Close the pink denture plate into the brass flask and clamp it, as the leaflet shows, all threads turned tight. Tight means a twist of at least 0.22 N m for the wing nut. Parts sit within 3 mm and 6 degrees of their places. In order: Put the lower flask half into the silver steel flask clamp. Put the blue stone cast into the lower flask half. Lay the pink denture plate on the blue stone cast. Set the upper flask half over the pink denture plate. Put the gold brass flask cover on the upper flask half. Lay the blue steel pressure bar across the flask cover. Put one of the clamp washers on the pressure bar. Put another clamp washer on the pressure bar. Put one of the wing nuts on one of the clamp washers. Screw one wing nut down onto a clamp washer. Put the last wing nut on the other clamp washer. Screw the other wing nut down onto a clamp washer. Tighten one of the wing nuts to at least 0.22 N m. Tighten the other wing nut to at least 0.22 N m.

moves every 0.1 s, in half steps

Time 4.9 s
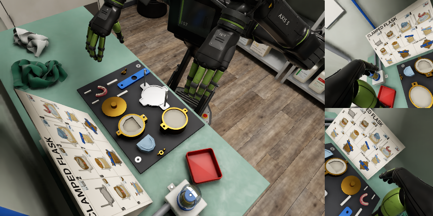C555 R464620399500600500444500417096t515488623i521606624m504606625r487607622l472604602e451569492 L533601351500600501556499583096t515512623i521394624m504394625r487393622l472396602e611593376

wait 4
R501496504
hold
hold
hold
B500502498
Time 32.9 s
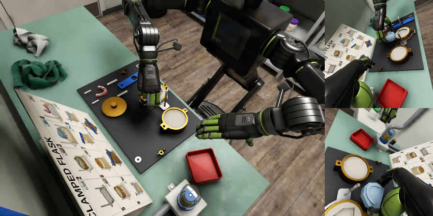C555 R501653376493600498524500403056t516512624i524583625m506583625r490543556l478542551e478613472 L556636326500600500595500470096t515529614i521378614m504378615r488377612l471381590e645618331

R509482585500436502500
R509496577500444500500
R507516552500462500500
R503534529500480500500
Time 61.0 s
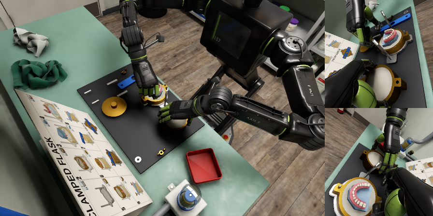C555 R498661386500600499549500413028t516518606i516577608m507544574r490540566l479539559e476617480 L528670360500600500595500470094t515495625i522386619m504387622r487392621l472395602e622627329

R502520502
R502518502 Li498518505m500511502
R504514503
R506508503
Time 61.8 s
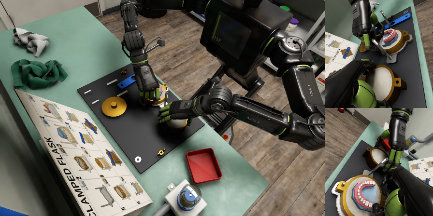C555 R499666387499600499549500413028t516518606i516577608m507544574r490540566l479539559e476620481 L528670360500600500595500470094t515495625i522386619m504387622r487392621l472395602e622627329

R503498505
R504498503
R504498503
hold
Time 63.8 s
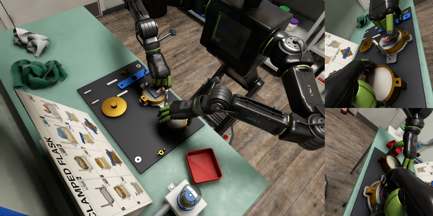C555 R510665402499600499549500413028t516518606i516577608m507544574r490540566l479539559e475618494 L528670360500600500595500470094t515495625i522386619m504387622r487392621l472395602e622628329

R498506500
R496502499
hold
R498498502
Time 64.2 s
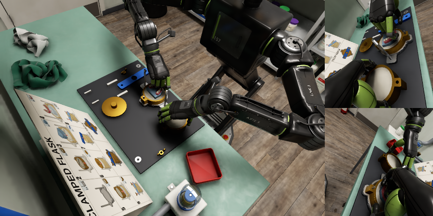C555 R509666402499600499549500413028t516518606i516577608m507544574r490540566l479539559e475619494 L528670360500600500595500470094t515495625i521386619m503387622r487392621l472395602e622628329

R498498502
R498500500
hold
hold
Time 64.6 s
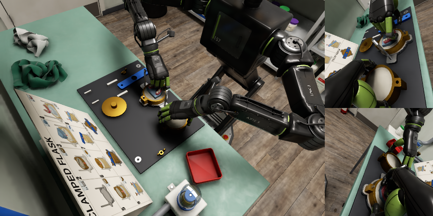C555 R508666401499600499549500413028t516518606i516577608m507544574r490540566l479539559e475619494 L528670360500600500595500470094t515495625i521386619m503387622r487392621l472395602e622628329

R504498503
R506498503m499499500
R508496503
R510494502 Lt503465496i498517506m501511502
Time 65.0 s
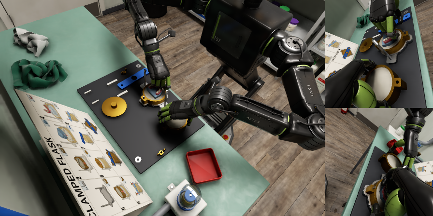C555 R510666402499600499549500413027t516518606i516577608m506543574r490540566l479539559e475619494 L528670360500600500595500470094t515495625i521386619m504387622r487392621l472395602e622628329

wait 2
R502498502m501500500
hold
R502496502
R502482502
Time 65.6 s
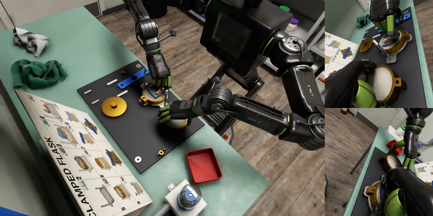C555 R510665402499600499549500413027t516518606i516577608m507543574r490540566l479539559e475619494 L528670360499600500595500470094t515495625i521385619m504387622r487392621l472395602e622628329

R499468504t500499501i500501500e502478502
R492462509e501480508
R479460517t500499500e501490516
R458456531500498500500e504486537
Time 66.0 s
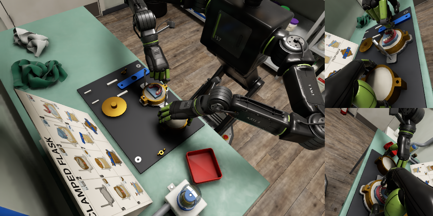C555 R507657404499600499549500413029t516517607i516578608m507543574r490540566l479539559e475615496 L528670360500600500595500470094t516495625i521385619m504387622r487392621l472395602e622627329

R443458545
R434452551500498500500
R427450554500498500500
R425452558500496500500
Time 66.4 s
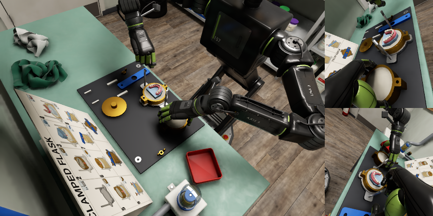C555 R491647416499600499550500414029t516517607i516578608m507543574r490540566l479539559e477614507 L528670360500600500595500470094t516495625i521385619m504387622r487392621l472395602e622628329

R425456558
R423460557 Lt501466495i498517505m501511502r501505501
R423464557502498500500e508490524
R427470554502496500500e508490522
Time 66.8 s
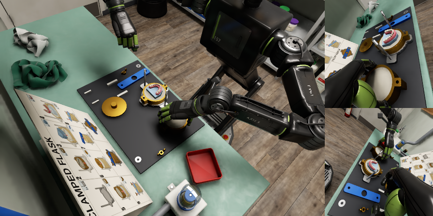C555 R474639429499600499552499415029t516517607i516578608m507543574r490540566l479539559e479613515 L528670360500600500595500470094t515495625i521386619m504387622r487392621l472395602e622628329

R439474548
R453478536
R469484523
R486492512
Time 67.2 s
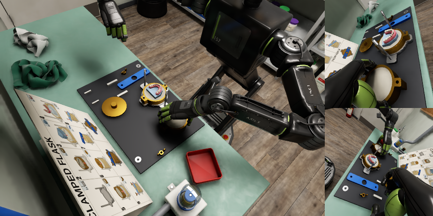C555 R465635435499600499553500415029t516517607i516578608m507543574r490540566l479539559e480612517 L528670360500600500595500470094t515495624i521386619m504387622r487392621l472395602e622628329

R497496504500498502500
hold
hold
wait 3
R502500498
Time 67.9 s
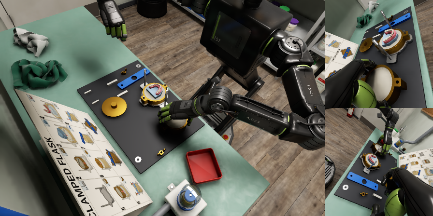C555 R465635436499600499554500416029t516517607i516578608m507543574r490540566l479539559e480612517 L528670360500600500595500470094t515495624i521386619m504387622r487392621l472395602e622628329

hold
hold
hold
L502486502
L502470502
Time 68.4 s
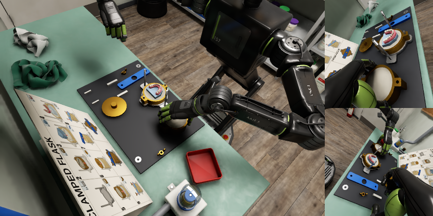C555 R465636435499600499554500416029t516517607i516578608m507543574r490540566l479539559e480612517 L528669360501600500595499470094t516495625i521386619m504387622r487392621l472395602e622628329

L499448504
R506496503 L499430506
L498410510
L496398513e477452502
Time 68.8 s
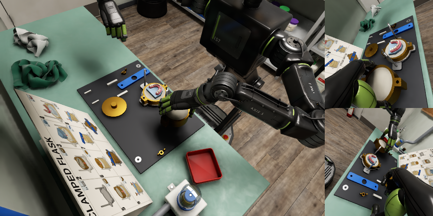C555 R465635435499600499554500416029t516517607i516578608m507543574r490540566l479539559e480612517 L527654362501600500595499470094t516495625i521386619m504387622r487392621l472395602e620623329

L488400522e467450504
L479414537500502500500e454456508
L465446561e437468513
L451476581502502502500e423480519
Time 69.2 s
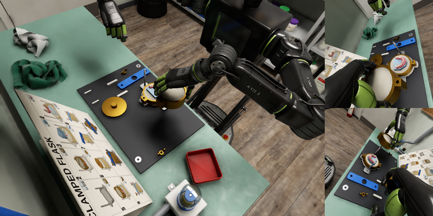C555 R465635435499600499554500416029t516517607i516578608m507543574r490540566l479539559e480612517 L521640372501600500595499469094t516495625i521386619m504387622r487392621l472395602e610613330

L445492592502504502500e414486525
L448496588e417486530
L456508575500502502500t500465496i498516505m501510502r502505501e432492528
L467522559e447506523
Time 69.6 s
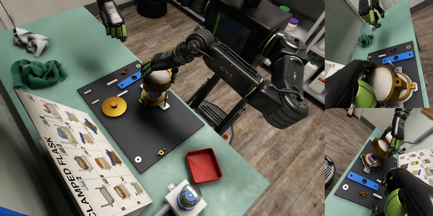C555 R465636436499600499554500416029t516517607i516578608m507543574r490540566l479539559e480612517 L509642389501600500594499467094t516495625i521386619m504387622r487392621l472395602e592611336

L484542532502502502500e474522510
L497556508e496530499
L505554497
L504536499
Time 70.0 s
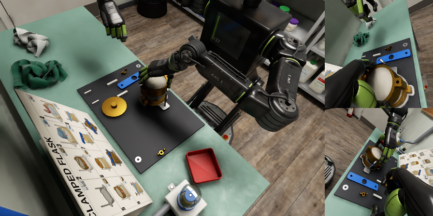C555 R465636435499600499554500416029t516517607i516578608m507543574r490540566l479539559e480613517 L507653392501600500594499466094t516495625i521386619m504387622r487392621l472395602e589616337

L502514500
hold
hold
hold
hold
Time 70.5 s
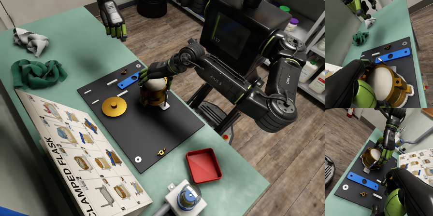C555 R465635436499600499554500416029t516517607i516578608m507543574r490540566l479539559e480613517 L507656392501600500594500466094t516495625i521386619m504387622r487392621l472395602e590618337

L506494499
L506498499
L506502499500500502500
L504502499
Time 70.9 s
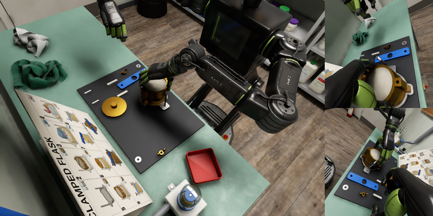C555 R465635435499600499554500416029t516517607i516578608m507543574r490540566l479539559e480613517 L508657392500600500594500466094t516495625i521386619m504387622r487392621l472395602e590618337

L504498499
L502498498
L502500500
L502502500
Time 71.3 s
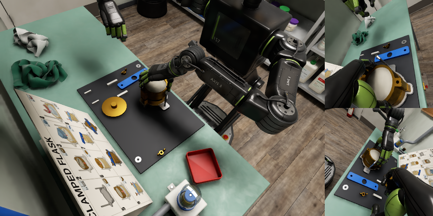C555 R465635436499600499554500416029t516517607i516578608m507543574r490540566l479539559e480613517 L508658392500600500594500466094t515495625i521386619m504387622r487392621l472395602e590619336

L504502501i499515505
L504502501
L504502501
L504500501
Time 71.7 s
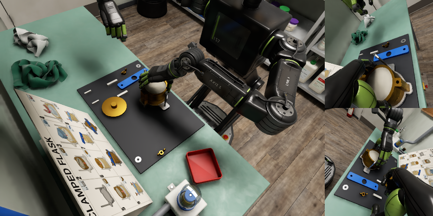C555 R465635435499600499554500416029t516517607i516578608m507543574r490540566l479539559e480613517 L508660392500600500594500466094t515495625i522385619m504386622r487392621l472395602e590620336

hold
hold
L504500499t499473498i499511504m501508501r501504501
Lt500491500i500504501m500503500r500501500
Lt500501500i500499499m500499499r500499499l500499499
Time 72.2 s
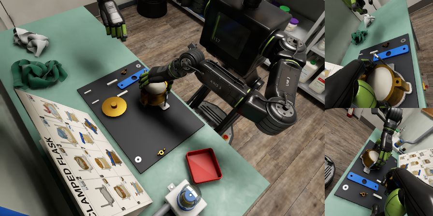C555 R465635436499600499554500416029t516517607i516578608m507543574r490540566l479539559e480613517 L508661392500600500594500466095t515495625i522385619m504386621r487392621l472395602e591621336

Lt500503499i500497498m500497498r500497498l500497498
Lt500505499i500495497m500495497r500496497l500495496
Lt500517496i499485487m500489490r501485490l500489492
L502498500t501528493i499488489m500486488r501483488l498483484
